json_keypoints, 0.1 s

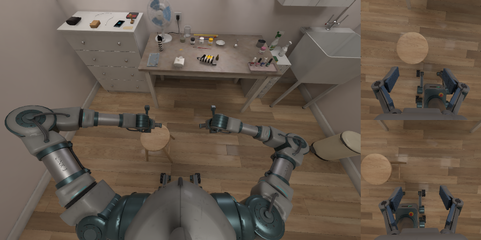R 468 -178 866, 37 2 -93, 1 -100 -1, 84. L 470 178 865, 37 -1 -93, 0 -100 1, 96. Base. Head 0 60. Camera 122 -3 1555, 50 0 -87, 0 -100 0
{"right": {"points": [423.5, -179.4, 977.4, 466.8, -125.5, 866.4, 468.4, -229.6, 865.2]}, "left": {"points": [426.1, 178.9, 976.7, 470.4, 120.2, 865.5, 470.4, 236.2, 864.8]}, "base": [0.0, 0.0, 0.000], "head": [0.001, 1.049]}

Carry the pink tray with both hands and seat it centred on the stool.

{"right": {"points": [424.0, -178.9, 977.1, 467.2, -125.1, 866.0, 468.8, -229.2, 865.0]}, "left": {"points": [426.6, 179.4, 976.3, 470.8, 120.6, 865.2, 470.8, 236.6, 864.3]}, "base": [0.6, -48.3, 0.002]}
